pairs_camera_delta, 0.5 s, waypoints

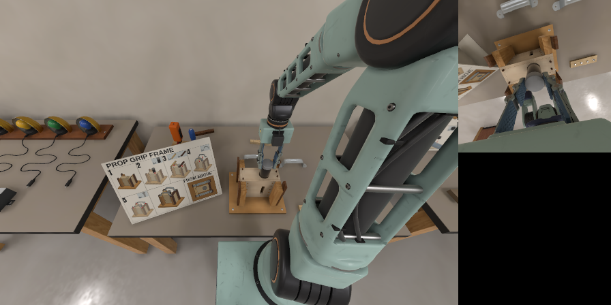R 149 42 636, 0 73 68, 100 0 1, 43. Base. Head 0 50. Camera 1502, 0 -64 -77

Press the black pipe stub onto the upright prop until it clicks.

position x=+0 y=+6 z=+10 grip=-10
